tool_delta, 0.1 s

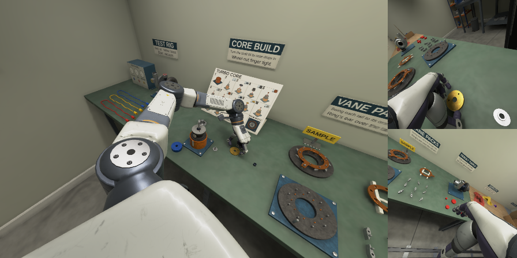R 530 249 -362, 0 100 0, 84 0 55, 96, tips 15 -12 123, 21 106 124, 4 106 125, -13 107 122, -28 104 102. L 217 546 422, -14 98 -10, -55 0 83, 38, tips 15 -10 113, 15 -83 115, 6 -43 74, -10 -40 66, -22 -39 60. Base. Head 57 43. Camera 1424, 0 69 73, 100 0 0

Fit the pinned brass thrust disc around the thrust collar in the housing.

R500500500 L497499510t500500500i500500500m500500500r500499499l500500500 B500500500 E499500
